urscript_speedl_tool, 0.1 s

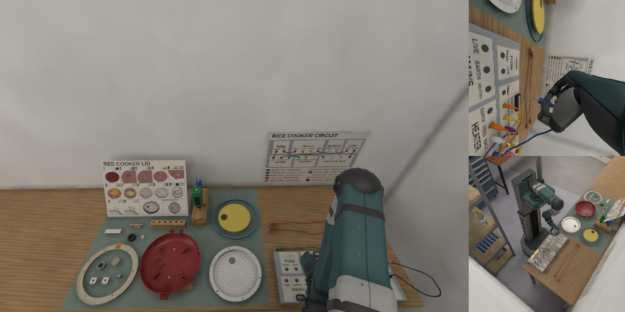R 316 846 344, 66 65 36, -42 -8 91, 0, tips 18 36 106, 19 56 109, 7 45 63. Base. Camera 998, 0 66 75, 100 0 0

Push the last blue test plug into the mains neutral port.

speedl(in_tool([0.119, -0.031, 0.035, -0.08, -0.33, -0.38]), a=5)
rq_move(255)
set_thumb([0.000, 0.000, 0.000])
set_index([0.000, 0.000, 0.000])
set_middle([0.000, 0.000, 0.000])
set_base([0.000, 0.000, 0.00])
